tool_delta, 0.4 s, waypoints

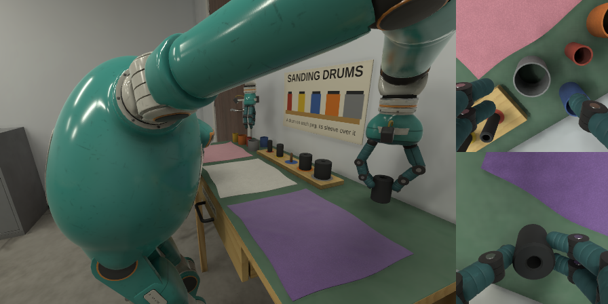R 326 206 423, -1 100 0, -76 0 65, 27, tips 0 -23 145, 12 21 146, -12 22 146. L 106 168 1043, 1 100 0, 34 0 94, 69, tips 0 44 145, 12 -43 146, -12 -42 147. Base. Camera 1160, -1 28 96, 100 5 0

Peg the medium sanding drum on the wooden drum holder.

R474537454500500500485t500515495i500490497m500487496 L500500500500500500501t500500500i500499500m500499499
